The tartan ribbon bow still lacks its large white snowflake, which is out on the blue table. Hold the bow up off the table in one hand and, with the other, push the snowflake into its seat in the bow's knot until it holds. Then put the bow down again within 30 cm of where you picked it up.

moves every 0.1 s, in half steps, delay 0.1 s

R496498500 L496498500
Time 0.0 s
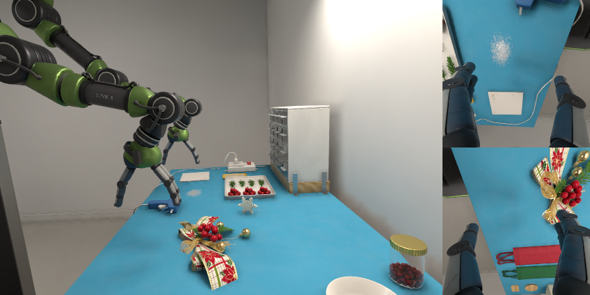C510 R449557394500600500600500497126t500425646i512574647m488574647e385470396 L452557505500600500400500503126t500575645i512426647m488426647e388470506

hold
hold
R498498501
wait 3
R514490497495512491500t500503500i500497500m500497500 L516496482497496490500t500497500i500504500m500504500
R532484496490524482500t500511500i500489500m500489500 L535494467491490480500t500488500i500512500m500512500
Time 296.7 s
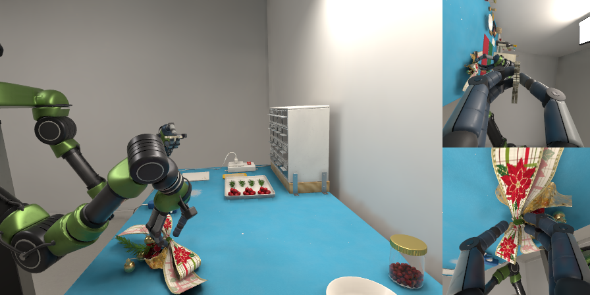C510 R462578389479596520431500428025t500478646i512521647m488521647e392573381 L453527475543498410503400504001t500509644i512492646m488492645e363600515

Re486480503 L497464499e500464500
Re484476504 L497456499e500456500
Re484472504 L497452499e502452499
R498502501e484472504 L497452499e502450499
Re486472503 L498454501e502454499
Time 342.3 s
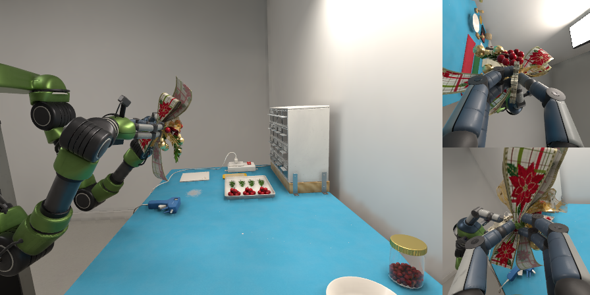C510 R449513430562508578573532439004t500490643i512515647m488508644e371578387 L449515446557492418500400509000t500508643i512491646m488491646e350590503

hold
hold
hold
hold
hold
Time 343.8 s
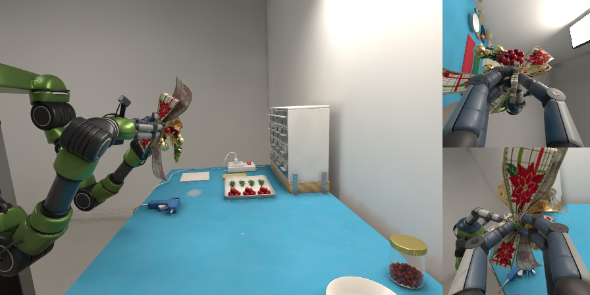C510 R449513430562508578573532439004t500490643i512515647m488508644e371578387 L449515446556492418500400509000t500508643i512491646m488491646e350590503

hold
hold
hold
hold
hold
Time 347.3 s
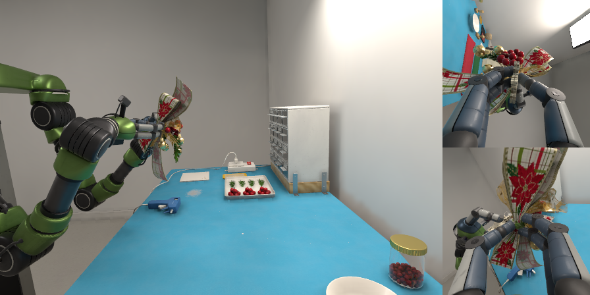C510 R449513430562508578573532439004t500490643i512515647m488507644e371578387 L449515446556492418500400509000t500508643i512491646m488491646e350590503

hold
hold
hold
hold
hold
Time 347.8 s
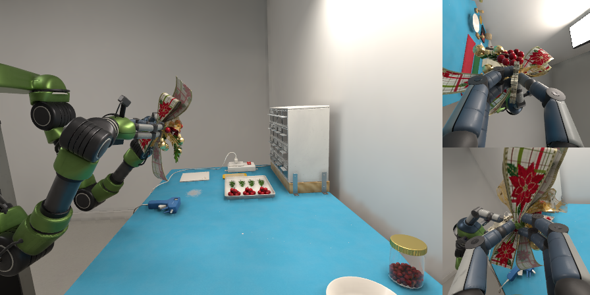C510 R449513430562508578573532439004t500490643i512515647m488507644e371578387 L449515446557492418500400509000t500508643i512491646m488491646e350590503

hold
hold
hold
hold
hold
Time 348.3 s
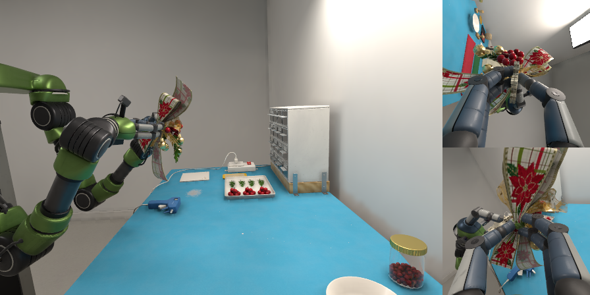C510 R449513430562508578573532439004t500490643i512515647m488507644e371578387 L449515446556492418500400509000t500508643i512491646m488491646e350590503

hold
hold
hold
hold
hold
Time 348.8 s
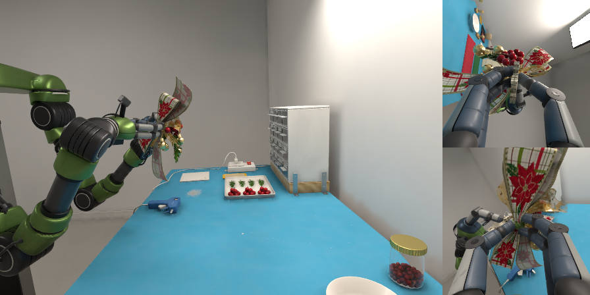C510 R449513430562508578573532439004t500490643i512515647m488507644e371578387 L449515446557492418500400509000t500508643i512491646m488491646e350590503

hold
hold
hold
hold
hold
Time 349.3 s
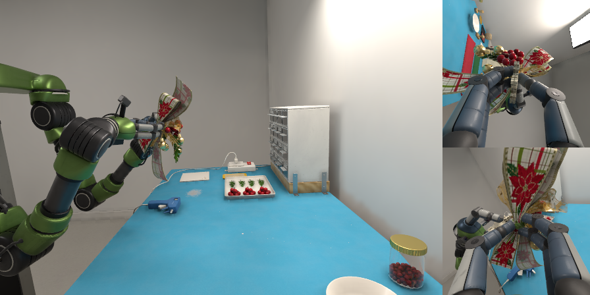C510 R449513430562508578573532439004t500490643i512515647m488507644e371578387 L449515446556492418500400509000t500508643i512491646m488491646e350590503

hold
hold
hold
hold
hold
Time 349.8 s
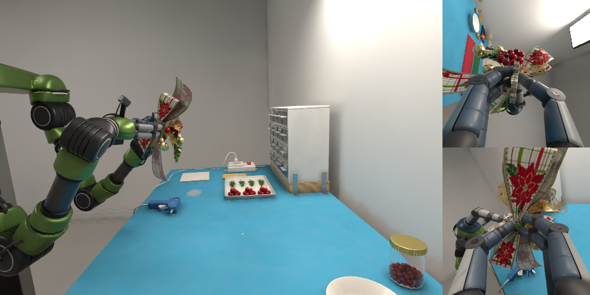C510 R449513430562508578573532439004t500490643i512515647m488507644e371578387 L449515446556492418500400509000t500508643i512491646m488491646e350590503

hold
hold
L495498496504500503500
L493498492506500503500
L492496489506500503500
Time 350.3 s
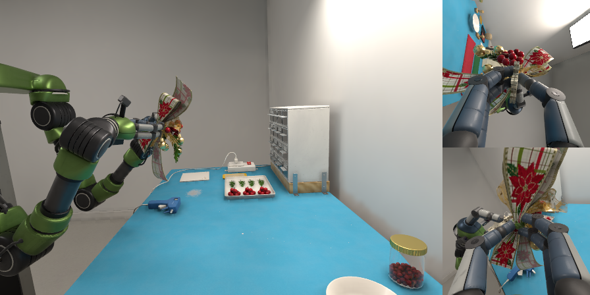C510 R449513430562508578573532439004t500490643i512515647m488507644e371578387 L449515446557493418500400509000t500508643i512491646m488491646e350590503

L492496489506500503500
L493496490
L493498492
hold
hold
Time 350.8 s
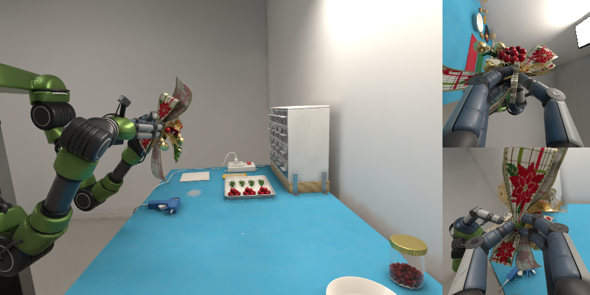C510 R449513430562508578573532439004t500490643i512515647m488507644e371578387 L448515444557497418502400505000t500508643i512491646m488491646e351590502

hold
hold
L498498501
hold
hold
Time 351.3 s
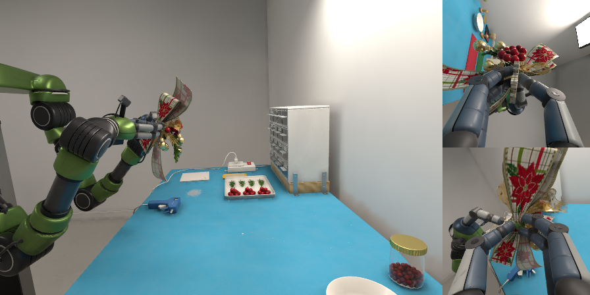C510 R449513430562508578573532439004t500490643i512515647m488507644e371578387 L448515444557497418502400505000t500508643i512491646m488491646e351590502

hold
hold
hold
hold
hold
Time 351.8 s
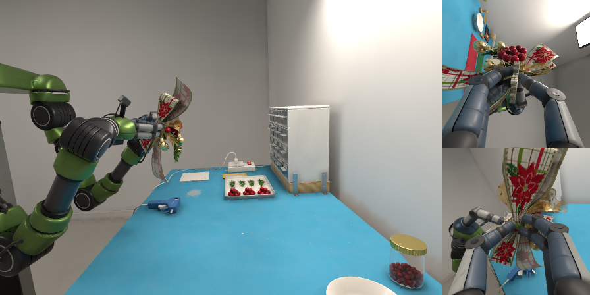C510 R449513430562508578573532439004t500490643i512515647m488507644e371578387 L448515444557497418502400505000t500508643i512491646m488491646e351590502

hold
hold
hold
hold
hold
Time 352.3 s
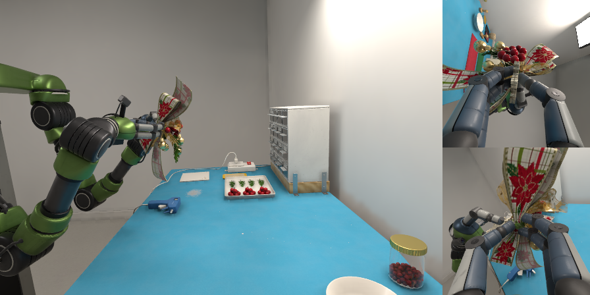C510 R449513430562508578573532439004t500490643i512515647m488507644e371578387 L448515444557497418502400505000t500508643i512491646m488491646e351590502

hold
hold
hold
hold
hold
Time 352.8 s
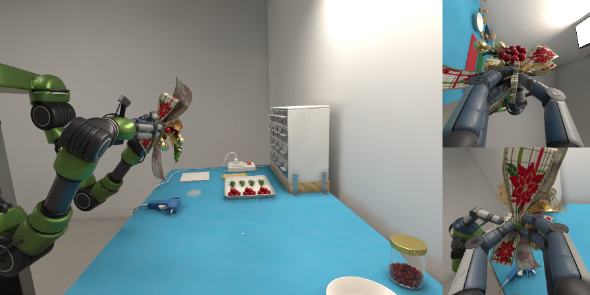C510 R449513430562508578573532439004t500490643i512515647m488507644e371578387 L448515444557497418502400505000t500508643i512491646m488491646e351590502

hold
hold
hold
hold
hold
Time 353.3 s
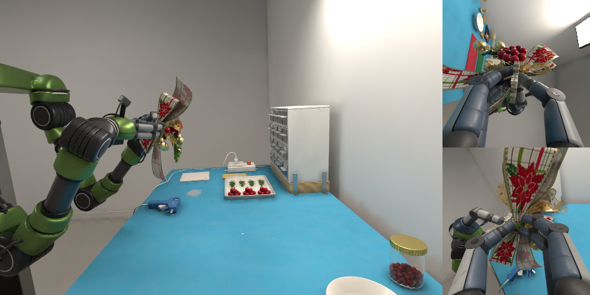C510 R449513430562508578573532439004t500490643i512515647m488507644e371578387 L448515444557497418502400505000t500508643i512491646m488491646e351590502

hold
hold
hold
hold
hold
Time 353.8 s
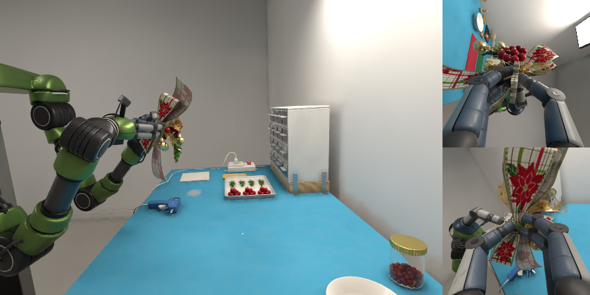C510 R449513430562508578573532439004t500490643i512515647m488507644e371578387 L448515444557497418502400505000t500508643i512491646m488491646e351590502

hold
hold
hold
hold
hold
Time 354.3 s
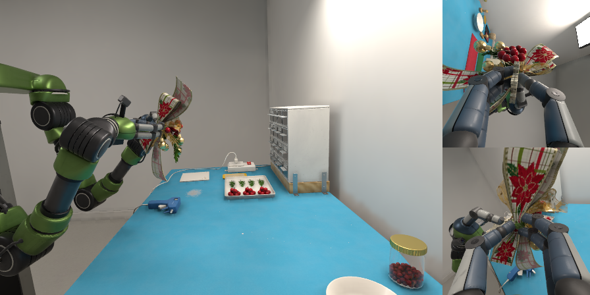C510 R449513430562508578573532439004t500490643i512515647m488507644e371578387 L448515444557497418502400505000t500508643i512491646m488491646e351590502

hold
hold
hold
hold
hold
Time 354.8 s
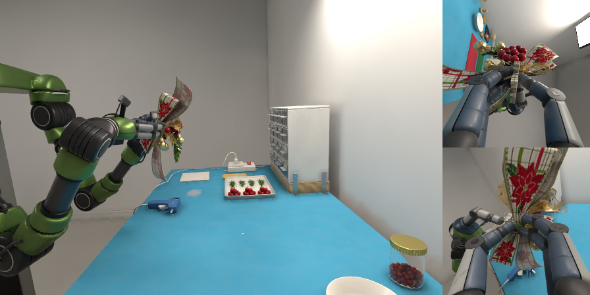C510 R449513430562508578573532439004t500490643i512515647m488507644e371578387 L448515444557497418502400505000t500508643i512491646m488491646e351590502

hold
hold
hold
hold
hold
